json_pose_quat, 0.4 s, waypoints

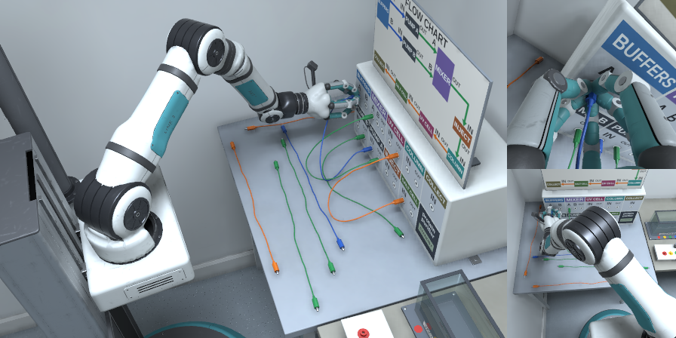R 738 321 163, 98 -6 -17, -11 -95 -31, 6, tips 0 -12 142, 11 -4 142, 6 9 142, -6 8 142, -10 -3 142. Camera 163 -771 1170, 16 68 -72, 94 -33 -10
{"arm": {"position": [0.738, 0.321, 0.163], "rotation": [0.080, -0.752, 0.144, -0.638], "gripper": 0.006, "thumb": [0.000, -0.012, 0.142], "index": [0.011, -0.004, 0.142], "middle": [0.006, 0.009, 0.142], "ring": [-0.006, 0.008, 0.142], "little": [-0.010, -0.003, 0.142]}}

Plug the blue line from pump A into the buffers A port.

{"arm": {"position": [0.739, 0.321, 0.162], "rotation": [0.080, -0.753, 0.146, -0.636], "gripper": 0.012, "thumb": [0.000, 0.004, 0.132], "index": [-0.014, 0.004, 0.123], "middle": [-0.008, -0.012, 0.123], "ring": [0.008, -0.012, 0.123], "little": [0.014, 0.005, 0.123]}}
